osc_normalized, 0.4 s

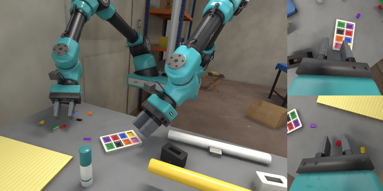R 780 -134 50, 61 41 -68, 58 -82 3, 31. L 738 134 64, 57 -45 -68, -62 -78 -1, 34. Camera 1133 286 332, -87 -34 -36, -39 92 8

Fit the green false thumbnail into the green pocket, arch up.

[0.033, -0.050, 0.044, 0.023, 0.016, -0.430, 0.12, 0.000, 0.000, 0.000, 0.000, 0.000, 0.000, 0.28]
